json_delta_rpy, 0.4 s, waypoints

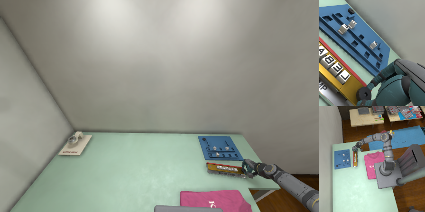R 385 -353 846, 0 0 -100, 99 -12 0, 14, tips 12 19 105, 13 54 105, 6 38 58. Base. Camera 27 160 1576, 81 3 -58, 3 -100 0

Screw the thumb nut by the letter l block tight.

{"arm": {"position": {"x": 0.2, "y": 0.1, "z": 0.1}, "grip": 0.20, "thumb": {"thumb_x": -11.0, "thumb_y": -0.2, "thumb_z": 0.0}, "index": {"index_x": 11.7, "index_y": 0.7, "index_z": -0.1}, "middle": {"middle_x": 0.0, "middle_y": 0.0, "middle_z": -0.4}}, "base": {"forward": -0.1, "left": 0.1, "turn_left": 0.0}}
